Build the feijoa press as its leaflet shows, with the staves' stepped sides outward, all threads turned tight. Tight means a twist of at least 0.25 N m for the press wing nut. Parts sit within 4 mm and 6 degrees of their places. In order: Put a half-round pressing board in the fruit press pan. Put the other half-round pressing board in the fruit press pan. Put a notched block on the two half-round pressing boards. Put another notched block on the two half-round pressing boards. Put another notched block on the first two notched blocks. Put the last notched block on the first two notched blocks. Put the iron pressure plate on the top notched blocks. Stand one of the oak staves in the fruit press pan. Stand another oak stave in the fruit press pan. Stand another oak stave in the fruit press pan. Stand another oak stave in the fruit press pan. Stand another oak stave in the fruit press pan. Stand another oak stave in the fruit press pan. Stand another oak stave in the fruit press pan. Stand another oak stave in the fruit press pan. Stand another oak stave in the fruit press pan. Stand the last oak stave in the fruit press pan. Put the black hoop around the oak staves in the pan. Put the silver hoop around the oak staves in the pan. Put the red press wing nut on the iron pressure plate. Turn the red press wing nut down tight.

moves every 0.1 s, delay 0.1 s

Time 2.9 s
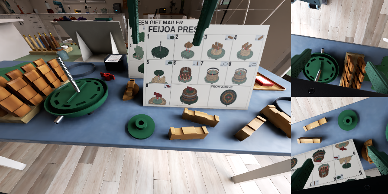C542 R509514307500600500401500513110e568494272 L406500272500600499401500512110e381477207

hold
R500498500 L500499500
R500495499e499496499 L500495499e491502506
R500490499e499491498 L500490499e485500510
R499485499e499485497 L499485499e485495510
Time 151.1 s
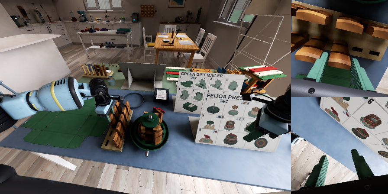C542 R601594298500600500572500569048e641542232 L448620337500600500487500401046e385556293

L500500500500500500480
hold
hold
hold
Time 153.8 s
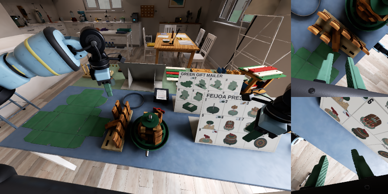C542 R601595298500600500572500569048e641542232 L457574339500600499531499405026e393536299

L493516498500497500500
L486530497500495500500
L481543497500494500500
L479552496500494500500
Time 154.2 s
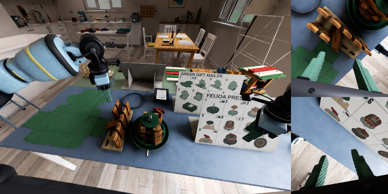C542 R601595298500600500572500569048e641542232 L452586337500600499537499407058e388542296

L480556496501494500500
L484558496501494500500
L487558497500495500500e491520491
L491557498500497500500
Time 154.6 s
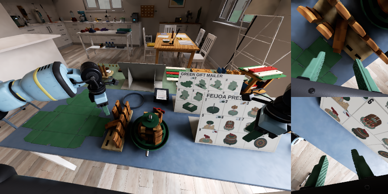C542 R601595298500600500572500569048e642542232 L446608336500600500544500410058e382552291

L494552499
L497539499500499500500
L499524500
L500511500
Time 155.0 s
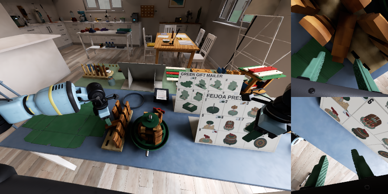C542 R601595298500600500572500569048e641542232 L443628335500600500547500411058e382559290

hold
hold
L500505499
L500510499499500499500
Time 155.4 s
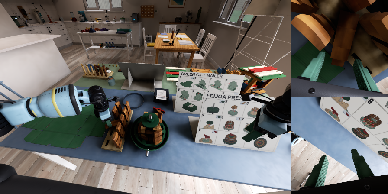C542 R601595299500600500572500569048e641542232 L443630335500600500547500411058e382560290

L500508499
hold
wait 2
L500501500
L500503500
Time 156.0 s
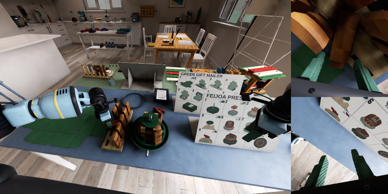C542 R601595298500600500572500569048e641542232 L443632335501600499546499411058e382561290

L500505500
L500505500
L500506500
L500506500
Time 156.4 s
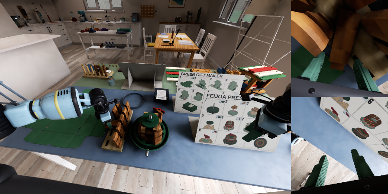C542 R601595298500600500572500569048e641542232 L443634335501600499546499411058e383562290

L500506500
L500506500
L500506500
L501505500
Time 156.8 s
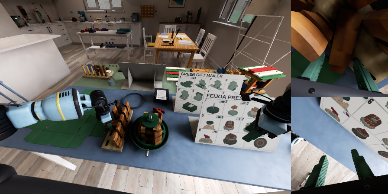C542 R601595298500600500572500569048e641542232 L443637335501600499546499411058e383563290

L501505500
L500506500
L499506500
L500505500
